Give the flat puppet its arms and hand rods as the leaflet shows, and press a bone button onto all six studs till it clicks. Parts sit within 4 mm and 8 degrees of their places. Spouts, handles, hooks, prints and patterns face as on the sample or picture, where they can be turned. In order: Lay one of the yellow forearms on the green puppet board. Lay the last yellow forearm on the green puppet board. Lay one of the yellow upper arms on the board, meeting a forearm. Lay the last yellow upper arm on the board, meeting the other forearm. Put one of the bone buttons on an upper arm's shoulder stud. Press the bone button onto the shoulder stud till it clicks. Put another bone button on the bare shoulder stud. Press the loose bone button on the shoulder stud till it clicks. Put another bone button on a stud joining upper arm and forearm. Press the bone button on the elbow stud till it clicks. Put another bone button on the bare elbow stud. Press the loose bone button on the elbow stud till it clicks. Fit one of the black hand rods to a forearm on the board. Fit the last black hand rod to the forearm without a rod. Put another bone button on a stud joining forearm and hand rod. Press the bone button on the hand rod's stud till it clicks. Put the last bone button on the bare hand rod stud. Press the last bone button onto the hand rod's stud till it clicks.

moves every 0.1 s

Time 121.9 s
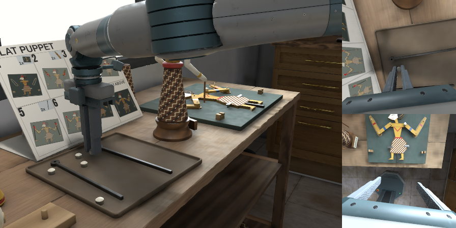C518 R601527534500600500564500577128e652472600 L454592446500600500580500440015e508510380

L511458497
L525456494
L539460490
L551472486
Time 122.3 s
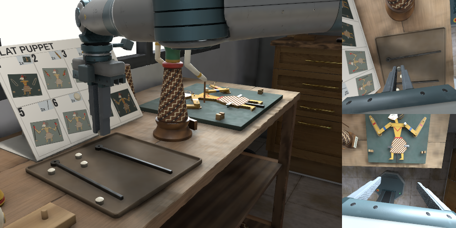C518 R601527534500600500564500577128e652472600 L463577443499600500580501440015e510505374

L558482484e515491463
L562491483
L564496483
L565499483
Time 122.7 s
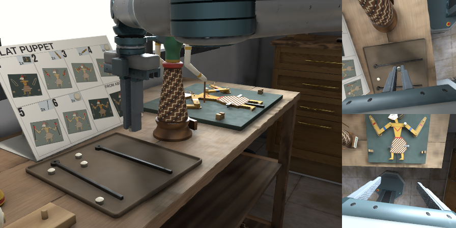C518 R601527534500600500564500577128e652472600 L483574438498600500580501440015e516503361

L565500483
L565500483
L565500483
L565500482
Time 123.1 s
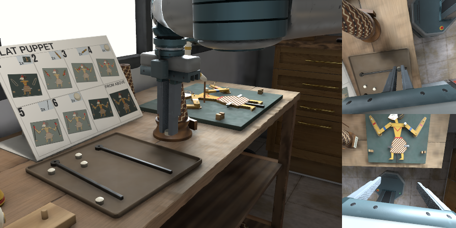C518 R601527534500600500564500577128e652472600 L504574432498600500580501440015e522503350

L563500483
L558499485
L549499488
L533499492
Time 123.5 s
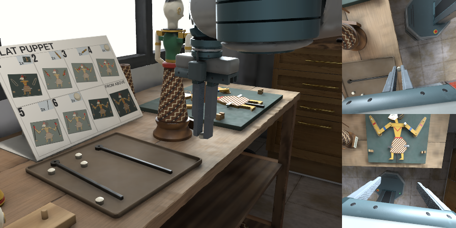C518 R601527534500600500564500577128e652472600 L522574427499600500580501440015e528503343

hold
hold
hold
hold
hold
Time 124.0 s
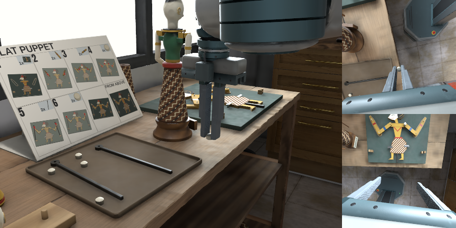C518 R601527534500600500564500577128e652472600 L524574427500600500580500440015e529503342

B500497500
B500491500
B500481500
B501471500
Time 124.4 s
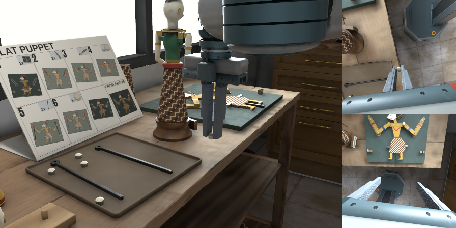C518 R603527537501600500564499577128e655472604 L526575429500600501580500440015e531503345

L503498502 B501461500
B501454500
B501447500
L501499499 B501441500
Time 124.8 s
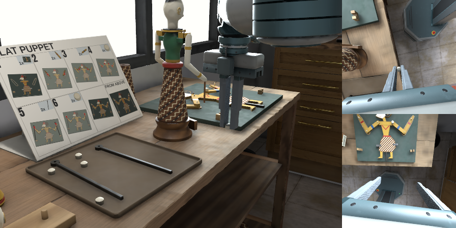C518 R616527553500600500564500577128e667472619 L539574445500600500580500440015e543503361

B501437500
B501435500
B501433500
B501433500
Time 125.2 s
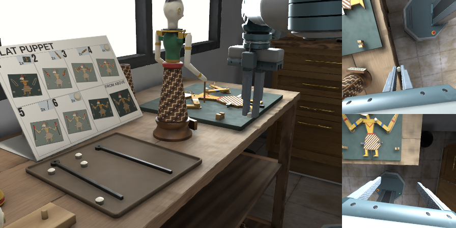C518 R634527575500600500564500577128e685472641 L557574467500600500580500440015e561503383

B501435500
B501439500
B501443500
B501449500
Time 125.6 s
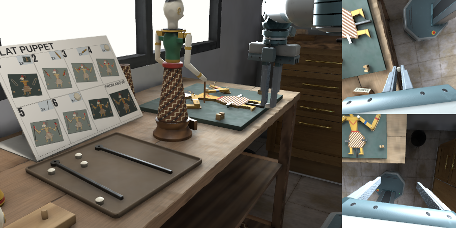C518 R651527596500600500564500577128e702472662 L575574489500600500580500440015e579503404

B501456501
B501464500
B500473500
B500483500
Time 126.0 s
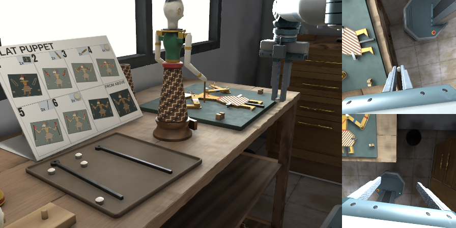C518 R661527610500600500564500577128e712472675 L585574502499600500580500440015e589503417

hold
hold
hold
hold
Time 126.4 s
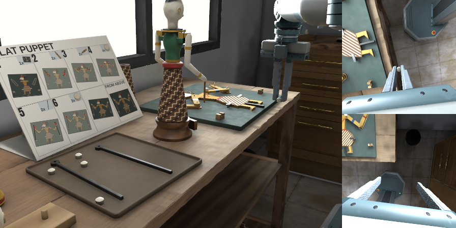C518 R662527610500600500564500577128e713472676 L586574502500600500580500440015e590503418

hold
hold
hold
hold
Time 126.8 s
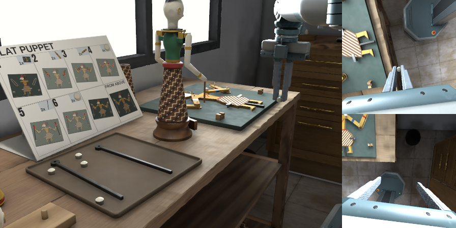C518 R662527610500600500564500577128e713472676 L586574503500600500580500440015e590503418

hold
L493499509
L483499519
L471499531
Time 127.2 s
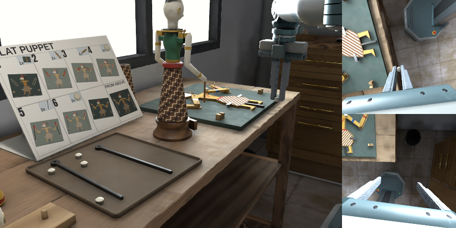C518 R662527610500600500564500577128e713472676 L584574505500600500580500440015e588503420

L463499539
L459499544
L457498546
L456498546e474502549
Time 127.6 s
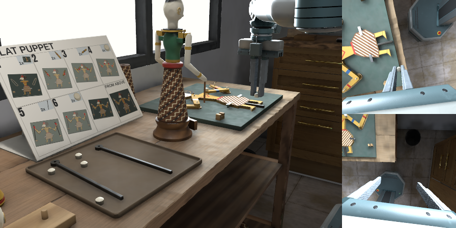C518 R662527610500600500564500577128e713472676 L570575519501600500580499440015e579505434

L456498546
L455499546
L455499547
L455499547
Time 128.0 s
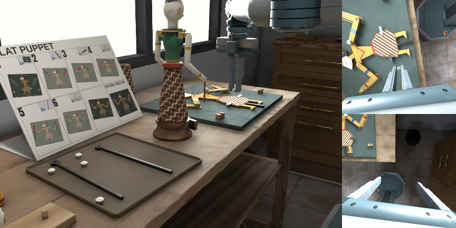C518 R662527610500600500564500577128e713472676 L555575534501600500580499440015e571506451

L455498547
L455498546e487500555
L456499546e489497557
L457499545e492498557
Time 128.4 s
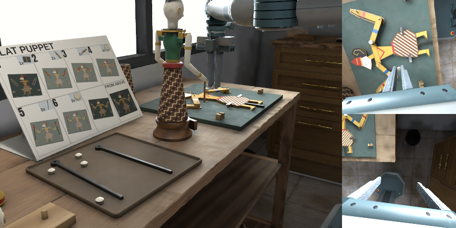C518 R662527610500600500564500577128e713472676 L539575550501600500580499440015e566506469

L459499542
L466499535
L474500526
L485502516
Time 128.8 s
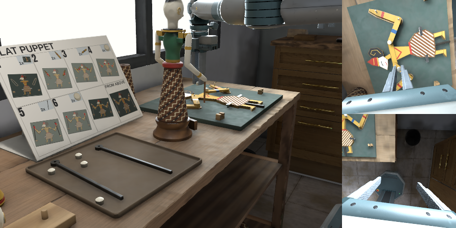C518 R662527610500600500564500577128e713472676 L527575562501600500580499440015e565506486

L493504507
L498505502
L501504500
hold
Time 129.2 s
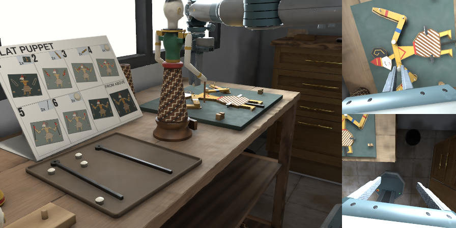C518 R662527610500600500564500577128e713472676 L525577564500600500580500440015e565507488

L501501500
hold
L501500499
hold
